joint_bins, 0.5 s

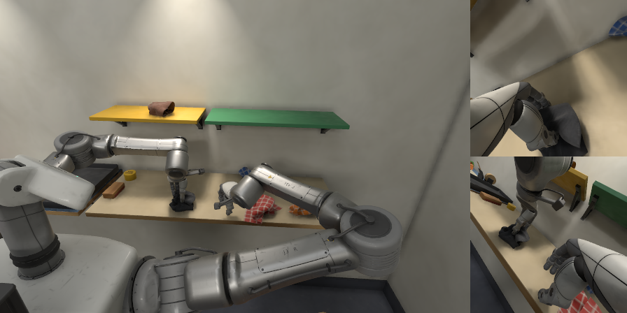R joints 46 106 -39 131 -104 35 -143, 502 -294 68, 29 11 -95, 89 35 31, 38, tips 14 24 134, 25 78 136, 6 78 135, -11 79 131. L joints 105 22 -80 84 -109 95 -75, 594 -99 39, 0 0 -100, -92 -40 0, 33, tips 14 -26 134, 25 -76 136, 7 -75 135, -11 -76 132. Torso joints 501. Base. Camera -238 -360 622, 91 4 -42, 5 -100 2

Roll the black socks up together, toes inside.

128 128 128 128 128 128 128 93 128 128 128 128 128 128 128 128 128 128 128 128 129 129 129 129 129 128 127 84 128 129 129 128 127 129 128 126 128 128 126 128 128 128 128 128
